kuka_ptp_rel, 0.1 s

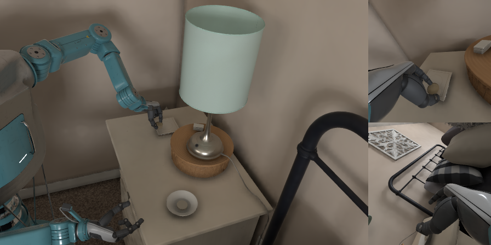R joints 25 6 -52 76 -110 -31 -135, 547 58 875, 47 85 24, 88 -48 0, 40, tips 15 9 124, 15 84 125, 6 44 75. L joints 75 89 -98 121 -150 80 -31, 394 529 837, 34 4 -94, 4 -100 -2, 16, tips 15 -25 124, 16 -68 124, 7 -44 63. Torso joints 267. Camera 871 -460 1702, -27 74 -61, 92 40 8

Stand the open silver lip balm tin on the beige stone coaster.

R: GRIP(39.3)
L: PTP_REL {A1 -0.21, A2 0.76, A3 0.28, A4 -1.19, A5 0.57, A6 -0.22, A7 0.16}
L: GRIP(1.1)
